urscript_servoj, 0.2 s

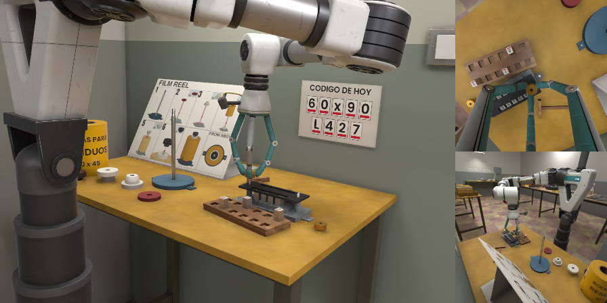R joints 78 42 -87 104 -100 87 -152, 456 -108 879, -3 1 -100, 83 56 -2, 21, tips 0 -15 199, 15 9 199, -16 9 199. Torso joints 378. Base. Camera -329 -737 1162, 73 65 -23, 67 -74 3
servoj([1.3565, 0.7369, -1.5129, 1.8199, -1.7425, 1.5197, -2.6486])
rq_move(224)
set_thumb([0.000, -0.015, 0.199])
set_index([0.015, 0.009, 0.199])
set_middle([-0.016, 0.009, 0.199])
set_torso([0.378])
set_base([0.000, 0.000, 0.0000])

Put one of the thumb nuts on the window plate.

servoj([1.3625, 0.7162, -1.5235, 1.8125, -1.7568, 1.5367, -2.6327])
rq_move(246)
set_thumb([0.000, -0.009, 0.197])
set_index([0.007, 0.005, 0.196])
set_middle([-0.006, 0.003, 0.195])
set_base([0.000, 0.000, 0.0002])
